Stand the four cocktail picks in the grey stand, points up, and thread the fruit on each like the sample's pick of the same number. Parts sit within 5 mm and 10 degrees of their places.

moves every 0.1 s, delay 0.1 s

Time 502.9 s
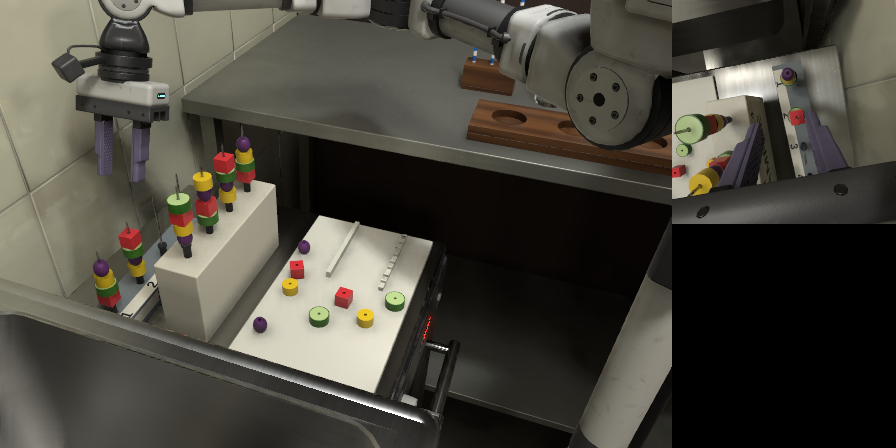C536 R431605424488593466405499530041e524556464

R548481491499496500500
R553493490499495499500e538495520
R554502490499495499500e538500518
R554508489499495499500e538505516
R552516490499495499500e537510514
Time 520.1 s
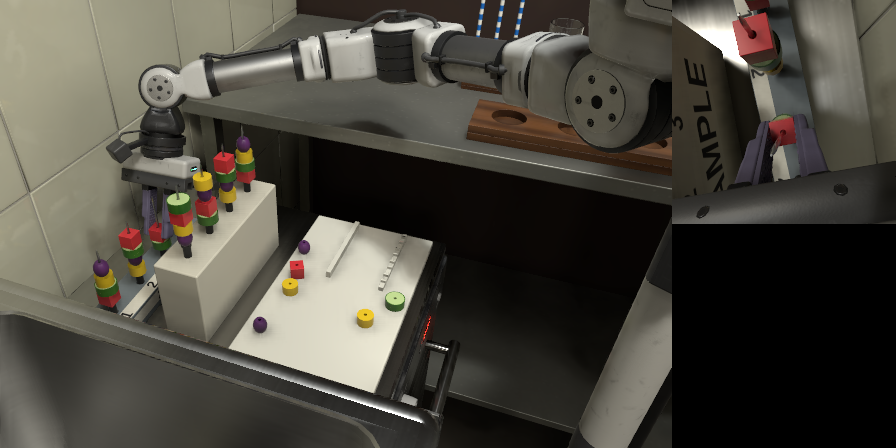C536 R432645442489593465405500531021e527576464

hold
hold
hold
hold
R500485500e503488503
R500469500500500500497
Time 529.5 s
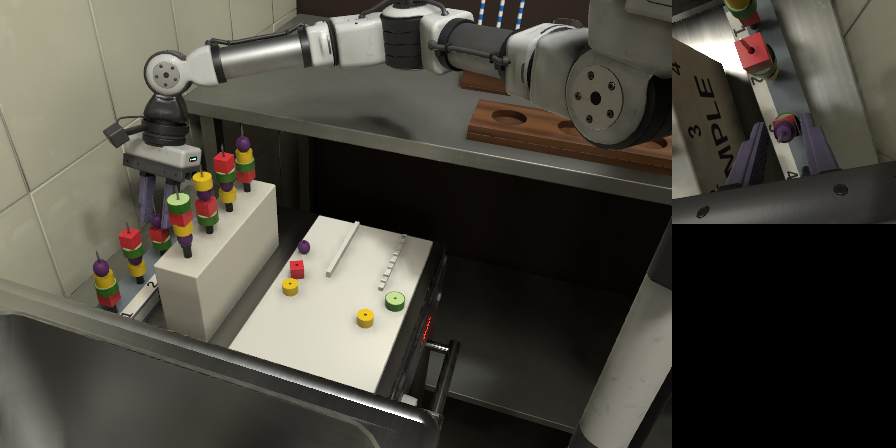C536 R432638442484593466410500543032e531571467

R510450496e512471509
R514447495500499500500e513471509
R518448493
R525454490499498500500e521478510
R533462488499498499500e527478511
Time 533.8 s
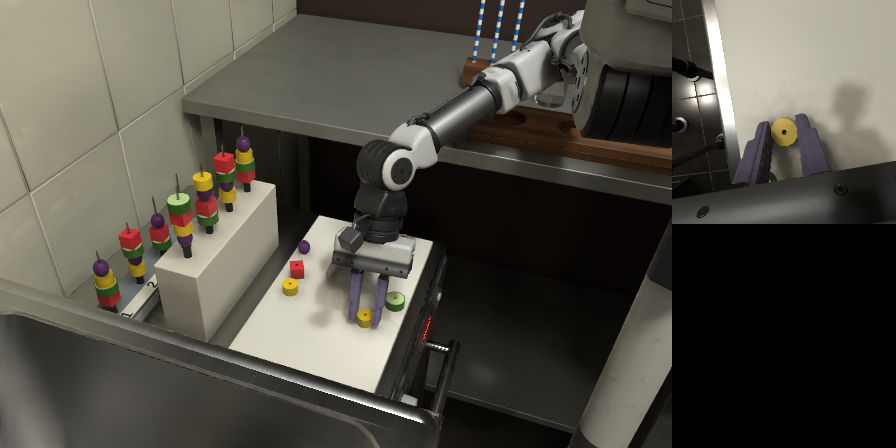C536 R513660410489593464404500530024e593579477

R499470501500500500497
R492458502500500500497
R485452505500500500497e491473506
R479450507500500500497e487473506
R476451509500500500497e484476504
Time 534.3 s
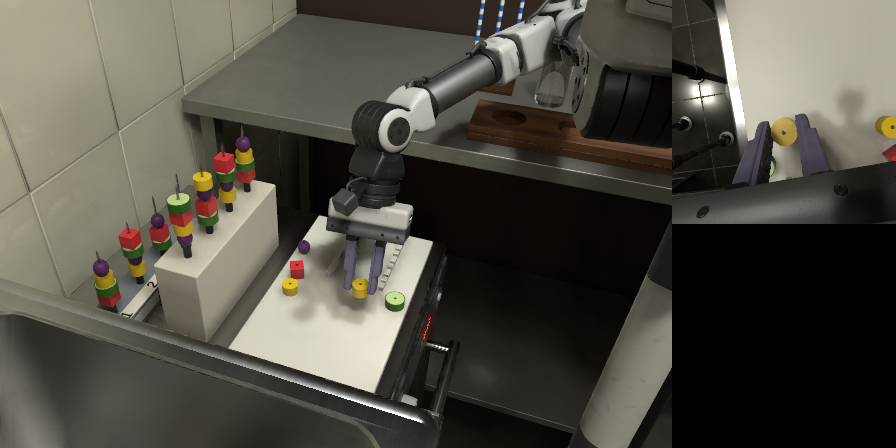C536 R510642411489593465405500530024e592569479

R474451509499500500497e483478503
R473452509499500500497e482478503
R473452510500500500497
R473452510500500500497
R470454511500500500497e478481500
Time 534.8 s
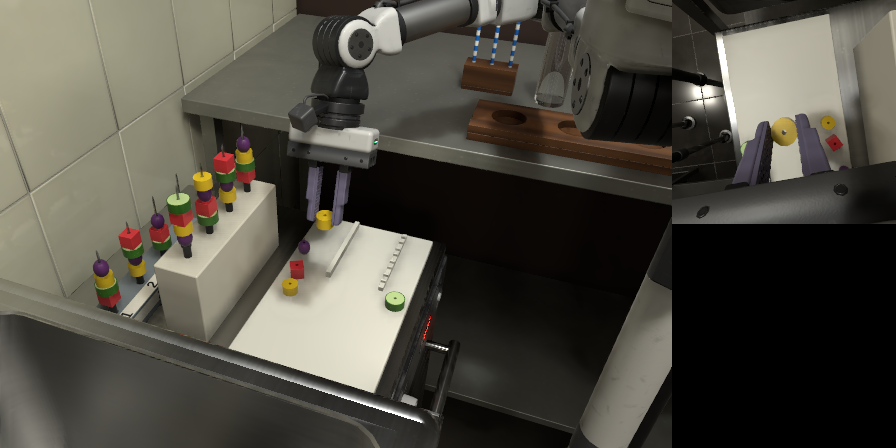C536 R497616417489593465405500530024e582557481

R465458513500500500497e474481499
R459465515e468483497
R454474517e465489496
R450484518500501501500e462494494
R448492519500501501497e460496492
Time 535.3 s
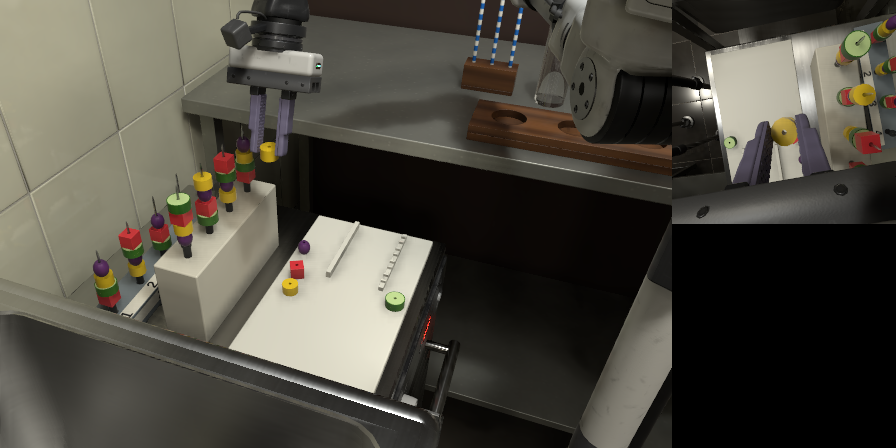C536 R477595424489593464404500530024e567548480

R447497520500501501497e458500490
R448502520500501500497e458503488
R450510520500501500497e460508487
R452518518501500501497e463512486
R459529516501500501497e466515486
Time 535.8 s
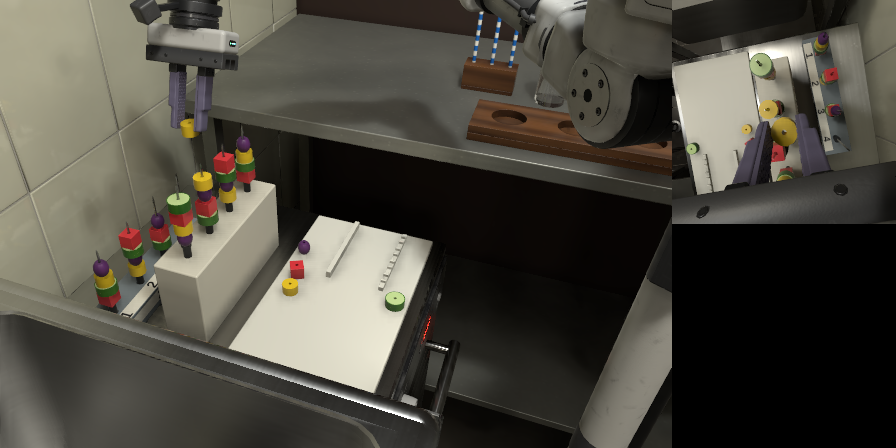C536 R450594435489592463405501531024e544548474

R466538513e472519487
R475544510e480523490
R483546507e485522492
R490539505
R495529503
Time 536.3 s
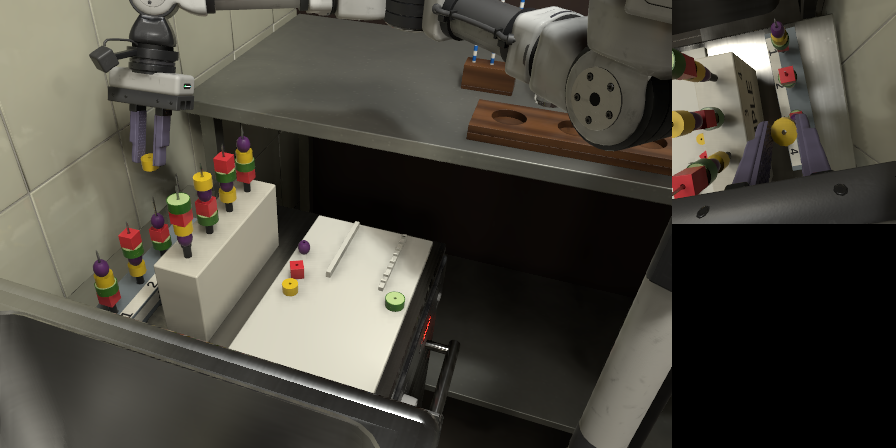C536 R433614441489592464405501530024e530559468

R498515501
R499506500
R500501500
hold
R500501501
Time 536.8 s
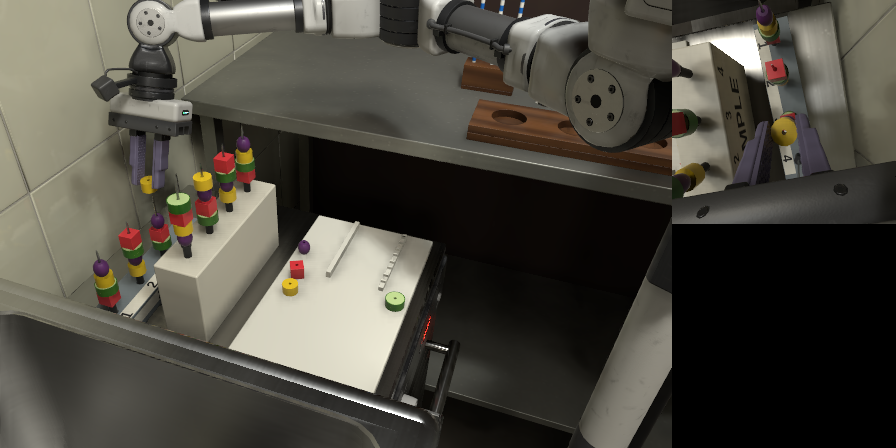C536 R432622442488593464405500531024e528563467

R500505500
R501509499
R501511499
R500511500
R500514500
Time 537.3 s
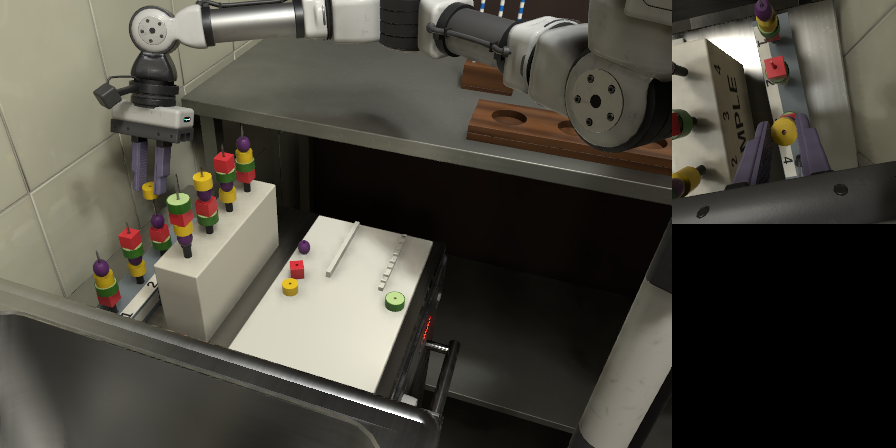C536 R432625442489593464405500531024e529565467

R500517500e500506499
R500516501e500505499
R500513500e500505499
R500510500
R500506500500500501513
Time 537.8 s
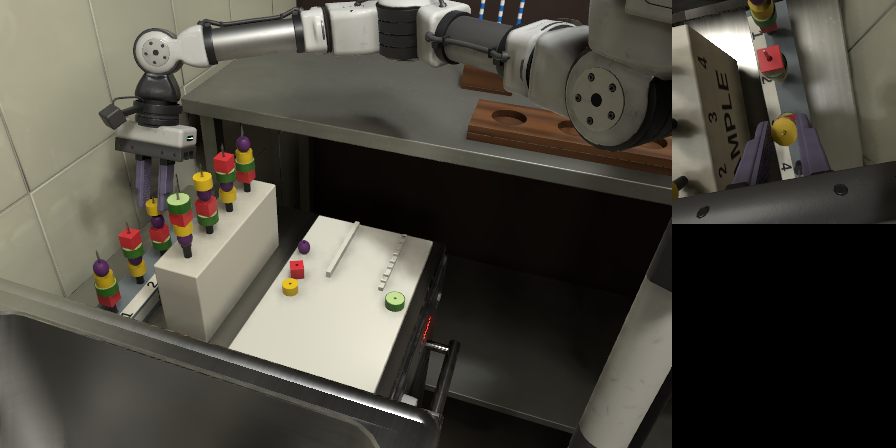C536 R432633442488593464405500531024e528568466

hold
R500501500
hold
hold
hold
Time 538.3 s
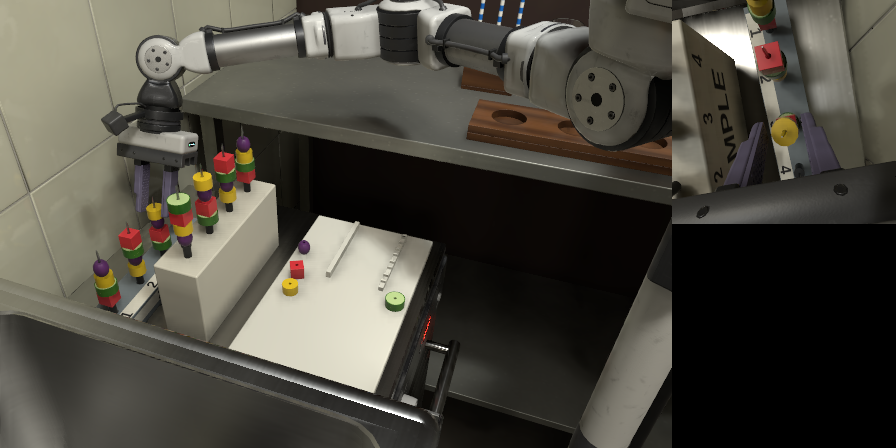C536 R432634442488593464405499531037e529569466

hold
hold
R500485500
R500469500500500500494
R500456500e499477502
R500449500e500471502
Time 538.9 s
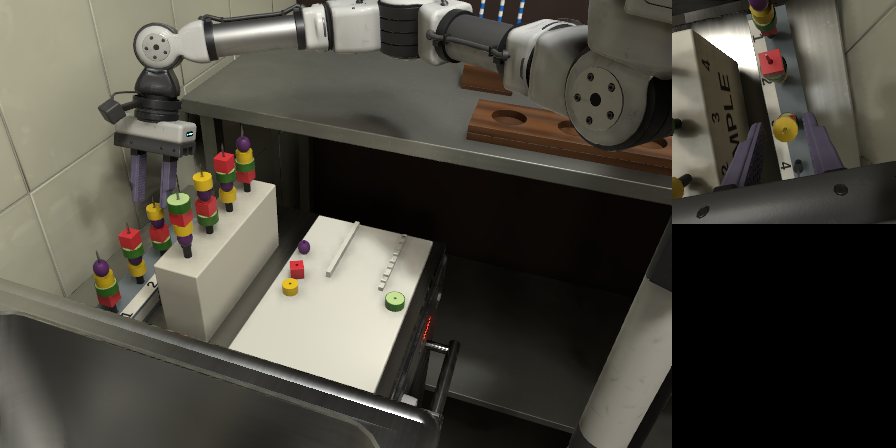C536 R432628442488593464405499531037e529567467

R503446501500501500500e503471503
R508447501500502499500e508474504
R519452503500505499500e521475510
R532461506500508500500e535479517
R543475508499510500500e546484520
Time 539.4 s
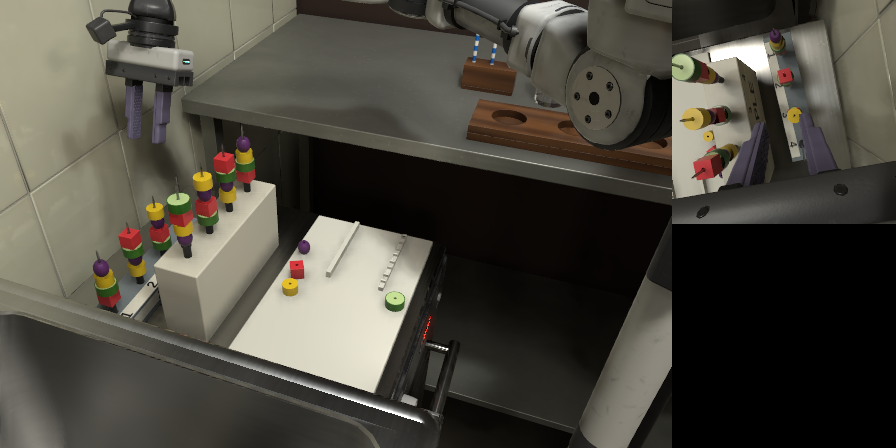C536 R436600442486593465406499535031e534551470

R549487509499511499500
R552495510499512499500
R554500510500513500500e561496514
R554503510500513500500e561495509
R553505510499513499500e561498505
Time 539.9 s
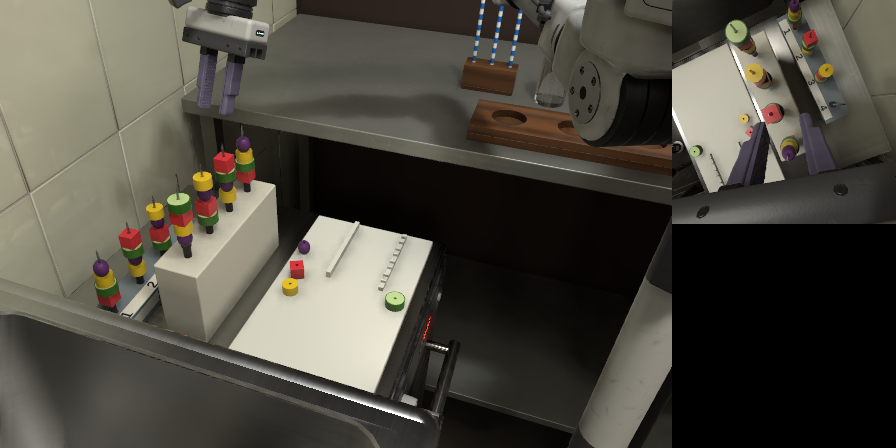C536 R462593447479593469416499554031e563546479

R550515509499513499500e556504501
R544526508499512500500e552509498
R532539506499509500500
R520548504500506500500
R509553502500504499500e508522500
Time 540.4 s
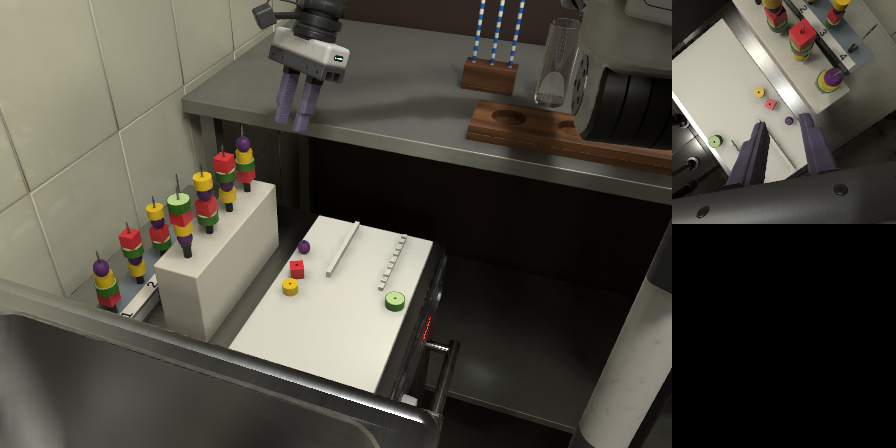C536 R486603451472593474430499571031e592549479

R503554500500503499500e500522501
R500554500500503500500
R500554500500503500500e498527500
R501555500500502500500e496526499
R500552500500502500500e495526498
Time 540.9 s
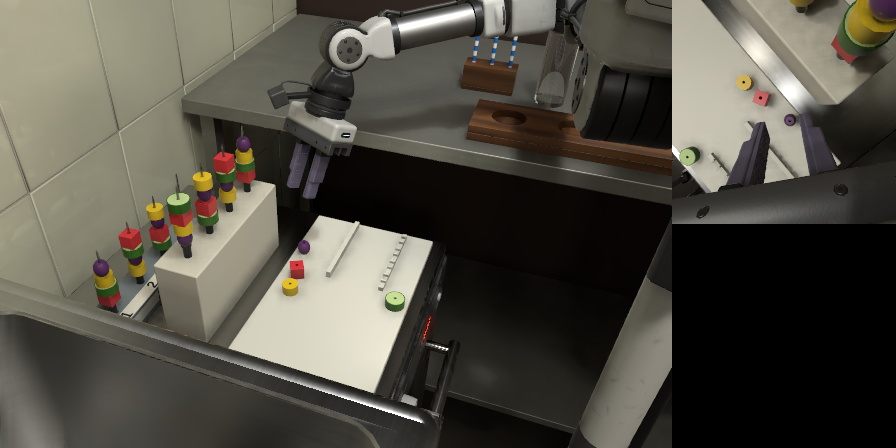C536 R488633452471593475435500576031e593564479

R500543500e496522498
R500533500501501500500e497515499
R501518501
R500505500
hold
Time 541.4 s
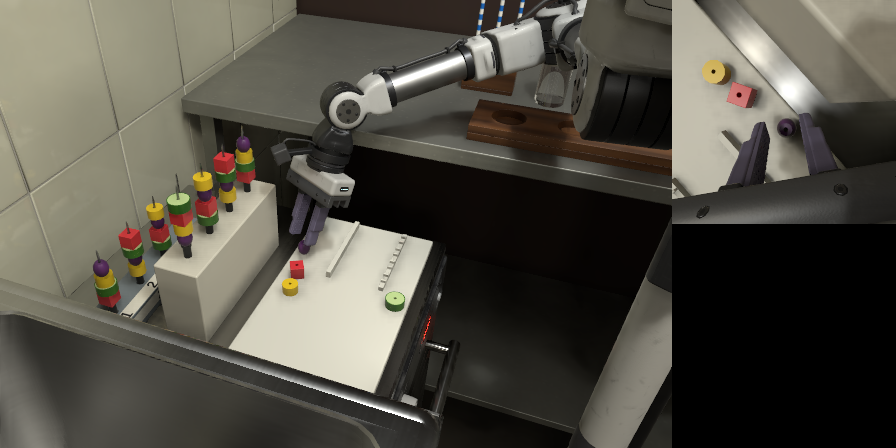C536 R489654452471593476436500577031e591574479

hold
R500510500
R500518500
R500515500
R500508500500500501500
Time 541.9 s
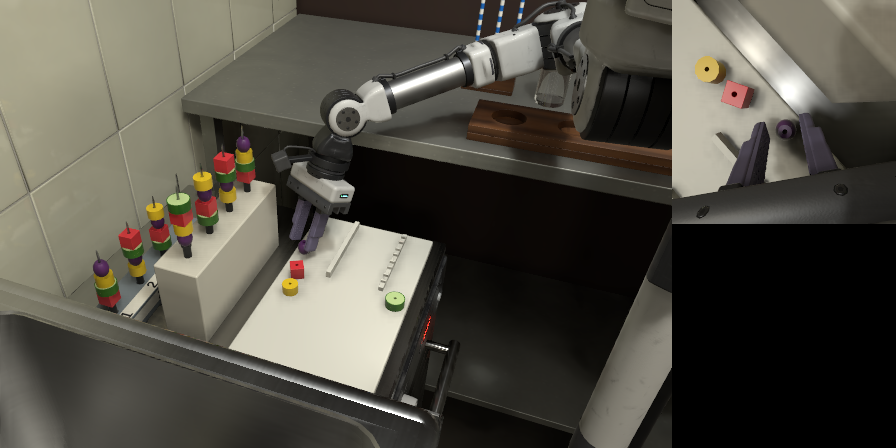C536 R488657452471593476437500577031e591576478

R500503500
hold
hold
R500500500500500500485
hold
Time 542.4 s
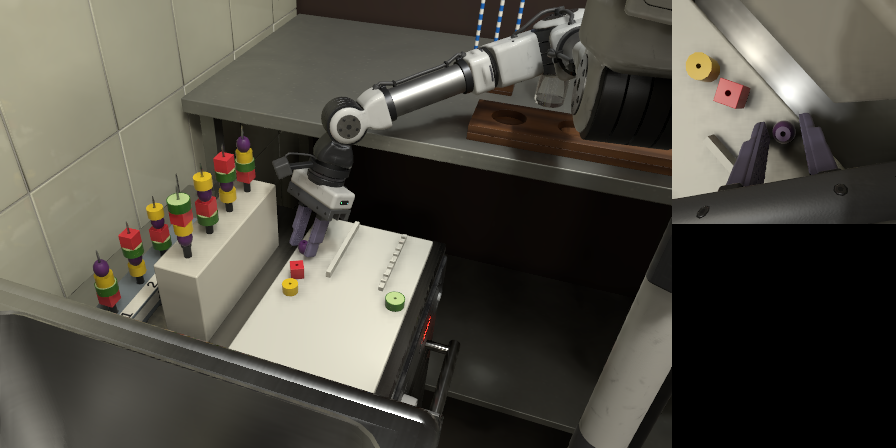C536 R488660452470592476437499577031e591578478

hold
hold
R500497500
R500485500
R500470500
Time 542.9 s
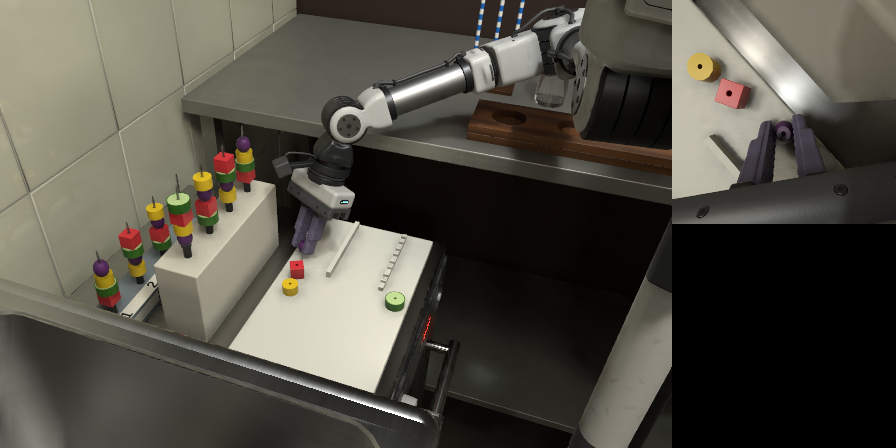C536 R488658452470592476437499577018e591577478

R501457500e504475503
R500448500e503470503
R500445500500499499500e502471502
R500445500500498499500e503472502
R500445500500498500500e503472500
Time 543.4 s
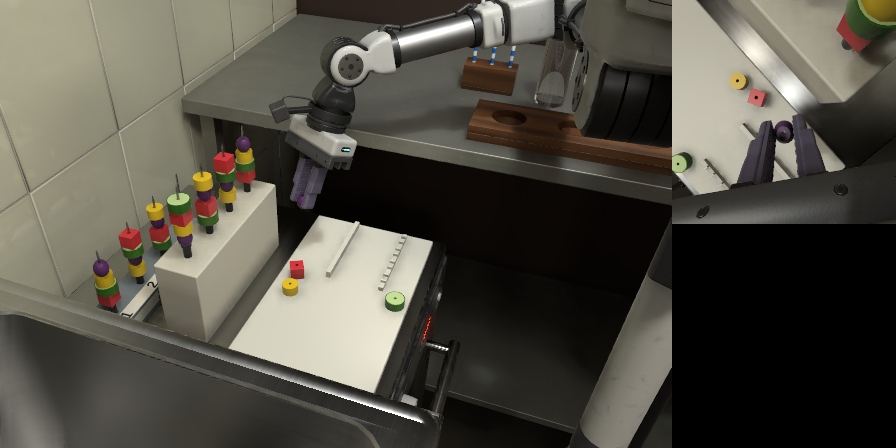C536 R489632452471593476436499577018e594565479

R499446499499498500500
R497445500499498500500e498472499
R493448501499497500500e492474499
R480452503500496500500
R468459504500494500500
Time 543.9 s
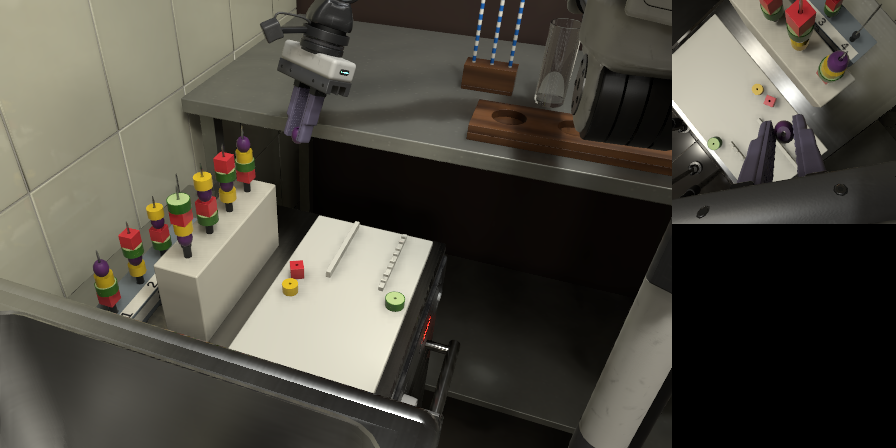C536 R486603452472593475432500574018e593550479

R457474505500492500500
R450487506500492500500e445495500
R446496507500492500500e442499497
R445501507500492501500e443504494
R447510507500492500500e446510491
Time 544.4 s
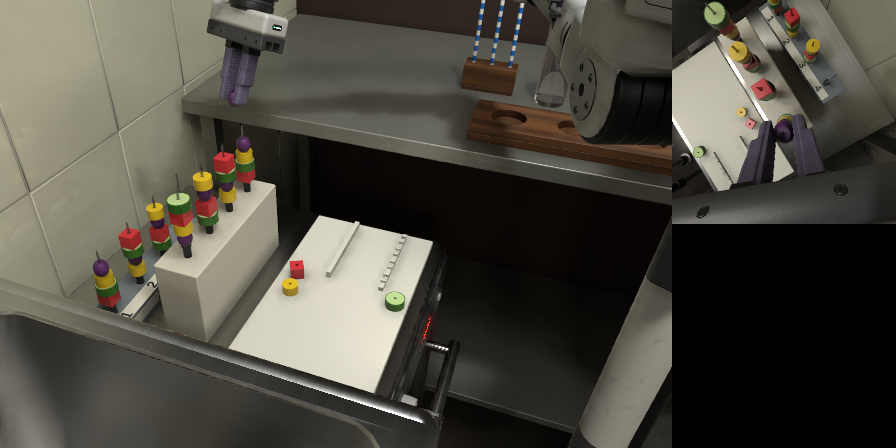C536 R461593455476593470422500563018e568546480

R451519507501492500500e448513488
R460531506501493501500e457517488
R469541505501495501500e470523490
R480546504500497501500e478524493
R488547502500498500500
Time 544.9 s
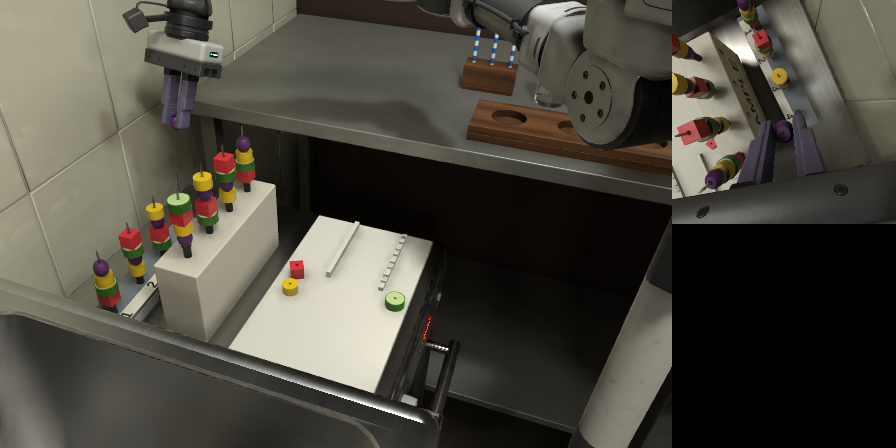C536 R439607458480592467415500552018e543554474

R494541502501499500500
R496529501
R499516501
hold
hold
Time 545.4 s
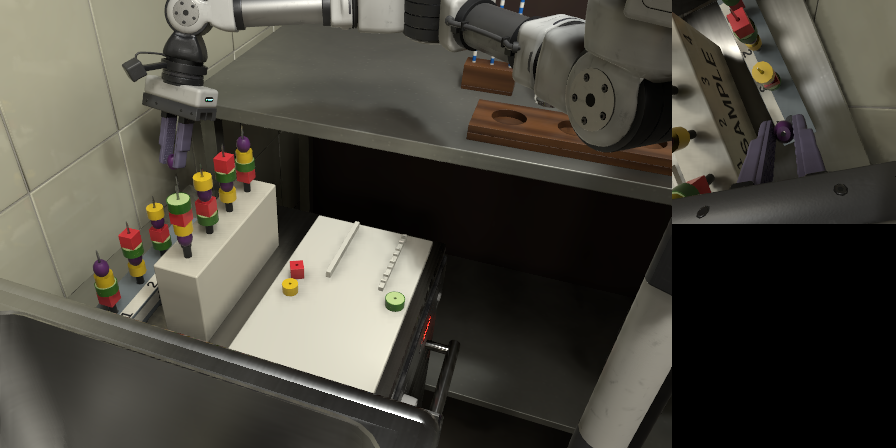C536 R437623459481593467414500551018e538563472

hold
R501504500500500501500
R501507500
R501509500
R500511500
R500519500e499506499
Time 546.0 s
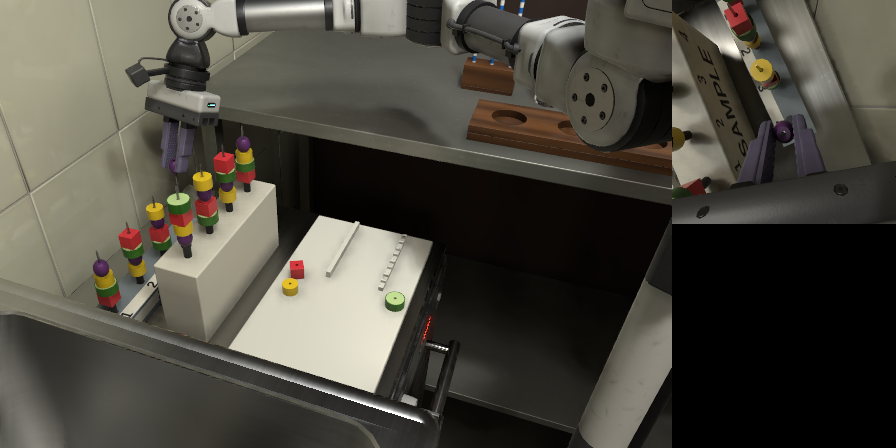C536 R437625459480592467414499551018e539565473

R500528500
R500536500
R500540500
R500535500e496517495
R500526500e497510496
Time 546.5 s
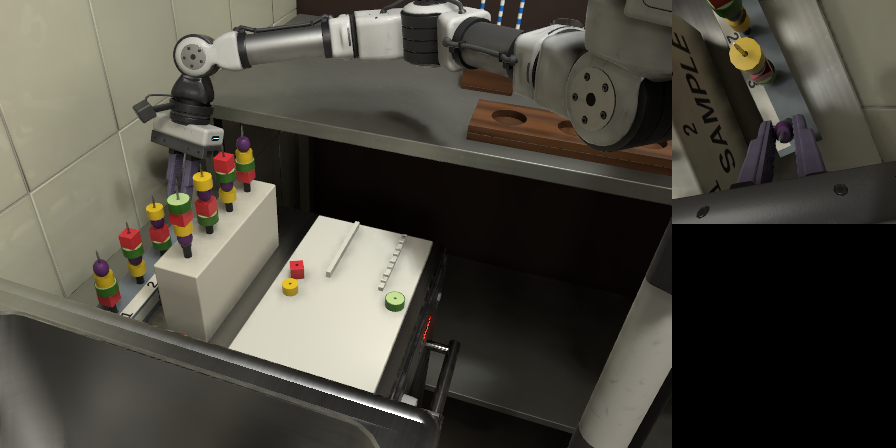C536 R437641459480592467414500551018e538573471

R500515500
R500507500500500500514
R500503500
hold
hold
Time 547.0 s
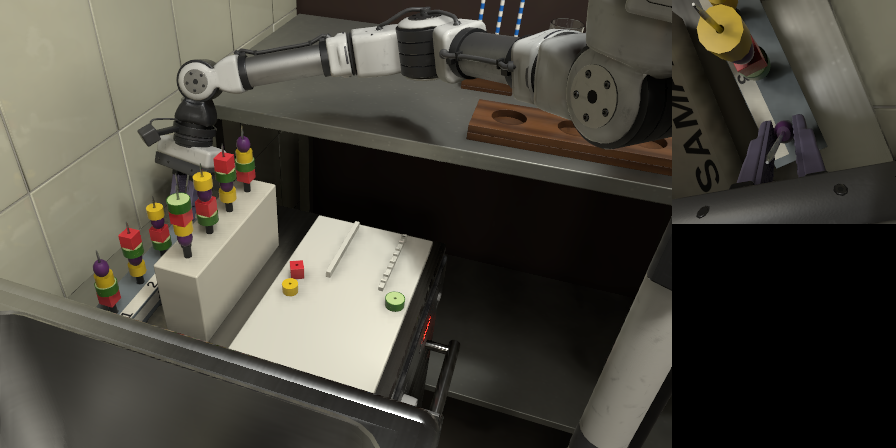C536 R437649459480592467414500551018e537577470

hold
hold
hold
hold
R500485500
R500468500500500500503
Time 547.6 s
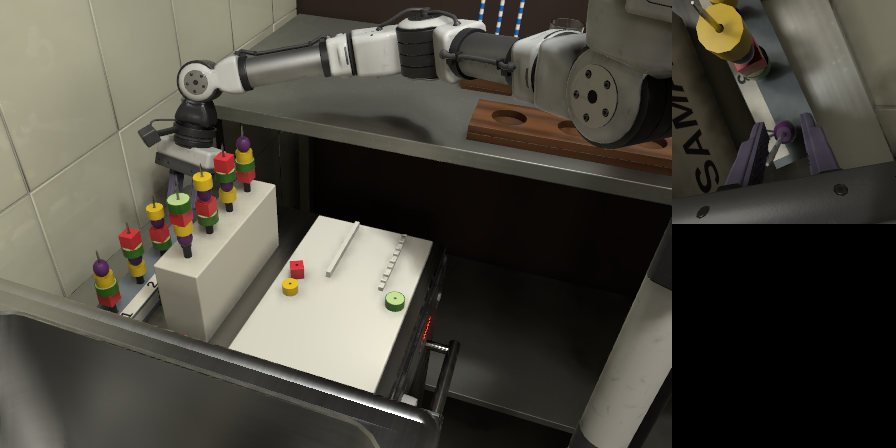C536 R437649459480592467414500551032e537577470

R502455499e505476507
R504448497e508470508
R505445497500499500500e509469507
R506445496
R507445496
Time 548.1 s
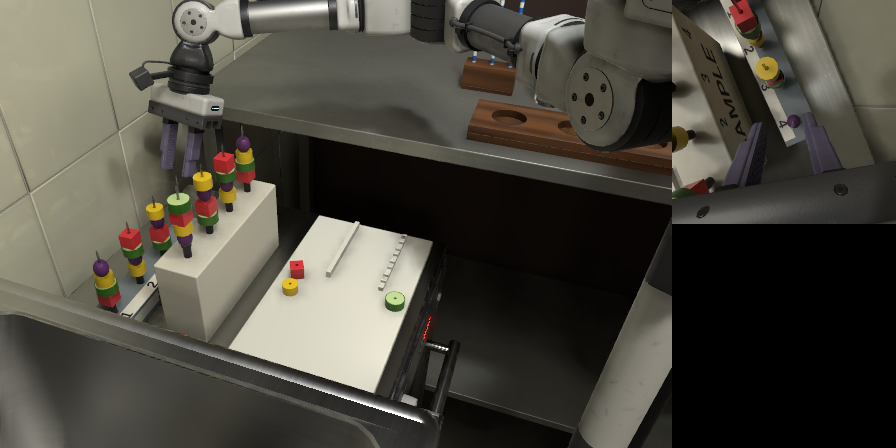C536 R439622458480592468414499551035e540564473

R509446494500499500500e507472503
R517451488500498500500e515473505
R526458483500497499500e520477506
R535471478500497499500e529484508
R541482473499497500500e534489509
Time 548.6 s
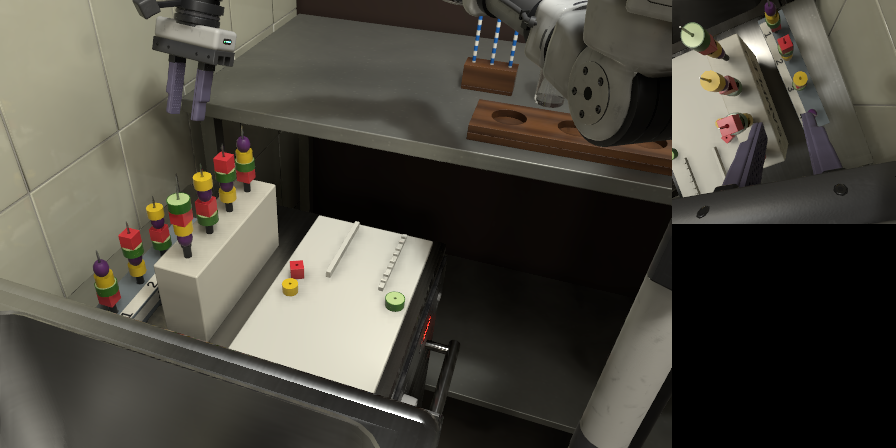C536 R448596451481593468412499548035e548550476

R545493470499496500500e537496509
R546502469499496499500e534500507
R543515471499496499500e533505506
R539526474499496499500e529511505
R531538479499497499500e521519504
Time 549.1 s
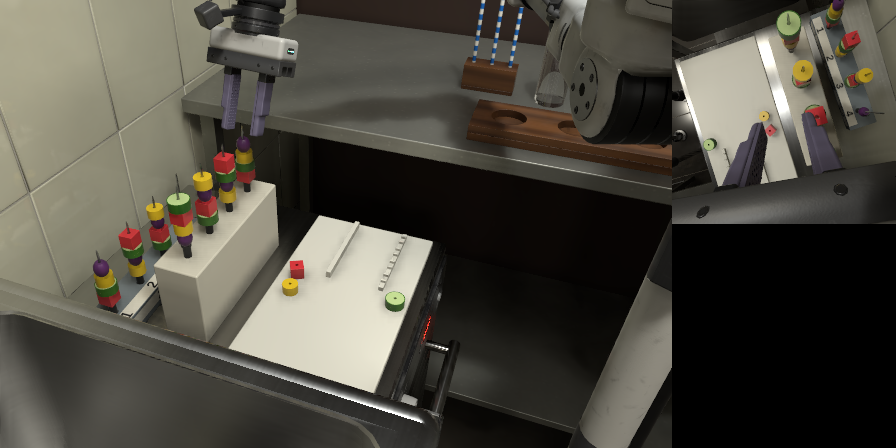C536 R472597435483593466409499542035e567547480

R522547485500497500500e515522503
R514553491500497500500e509525502
R510554494
R508554495500498500500e503526500
R507554496500498500500e502526499
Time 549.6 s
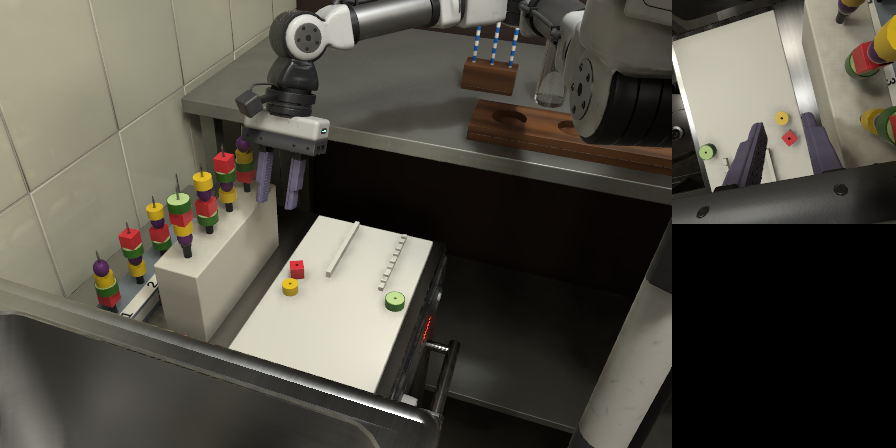C536 R481624429485593465408499538035e574560481

R507554496e501526498
R506553496500499500500e499526497
R504544497e499522497
R503533498e499517497
R502518500
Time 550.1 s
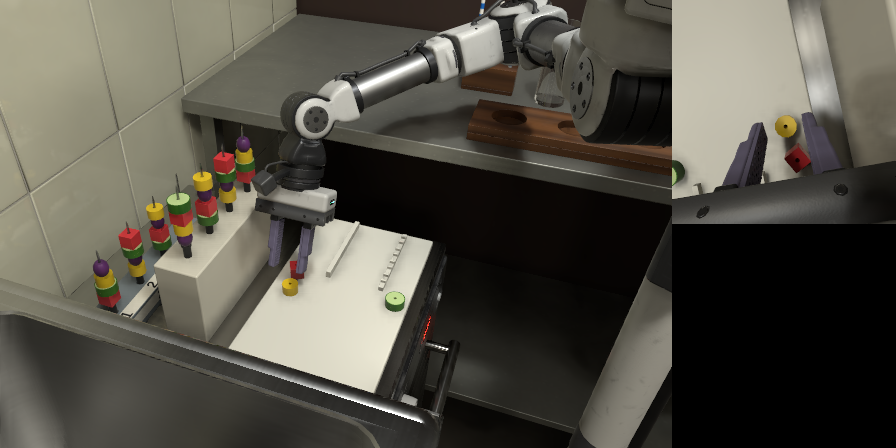C536 R484651427486592465407500536035e574574480

hold
R500500500
hold
R500501500
R500510500500499500500
R500518500
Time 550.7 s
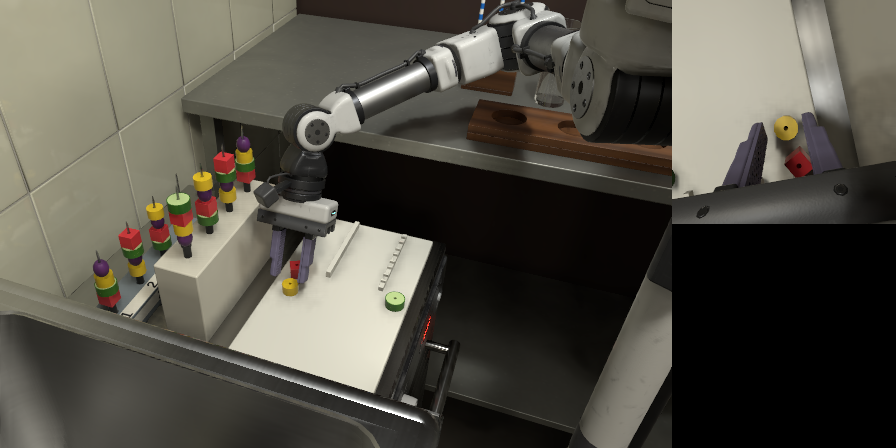C536 R484654427486593465407499536035e574576479

R499515500
R500507500
R500503500
hold
hold
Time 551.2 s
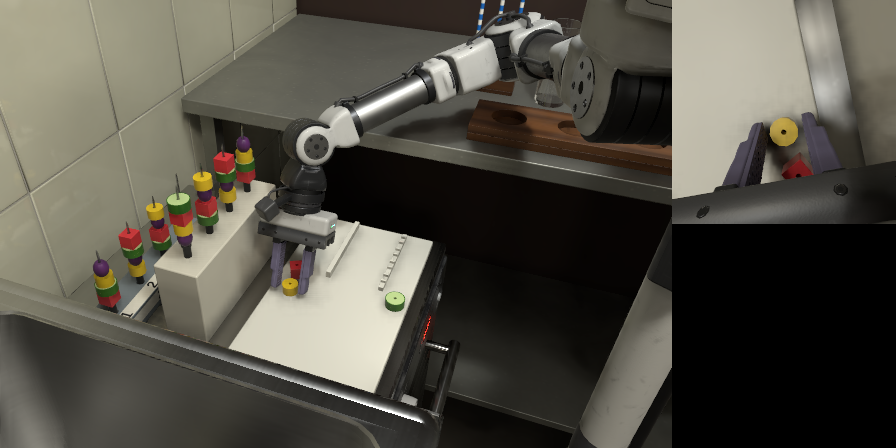C536 R484660427486593465406500535035e573580479

R500500500500500500485
hold
hold
hold
R500497500
R500485500
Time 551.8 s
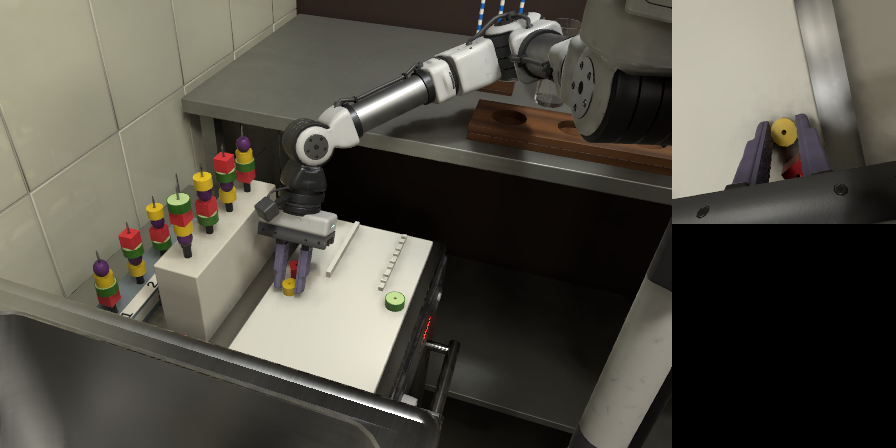C536 R484660427486593465406500535024e573580479

R500470500e502482504
R498456501500501500500e502474505
R496449503500503499500e503472505
R494446504500504499500e500474503
R493445504500504500500e500473502
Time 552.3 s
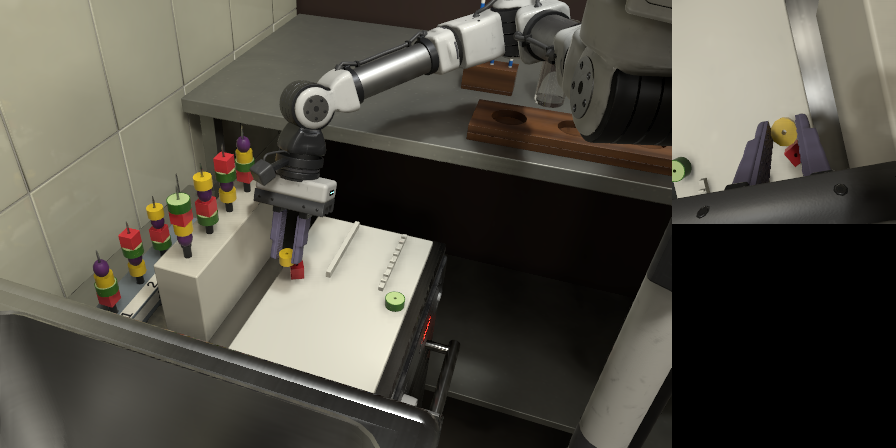C536 R483642427486593465407500537024e574570480

R493445505500505500500
R492446505500505500500
R491447506499505500500e497472499
R487448508499505500500
R479452513500507500500
